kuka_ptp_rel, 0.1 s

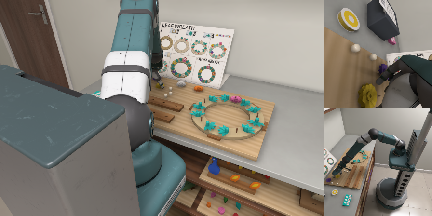R joints -29 57 80 2 -31, 676 332 45, 27 -20 -94, 61 79 0, 36, tips 15 11 125, 15 82 125, 6 44 74. Torso joints 642. Base. Camera -195 -259 595, 69 46 -56, 54 -84 -3

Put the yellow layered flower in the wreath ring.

PTP_REL {A1 -0.03, A2 0.19, A3 0.01, A4 -0.21, A5 0.02}
GRIP(36.2)
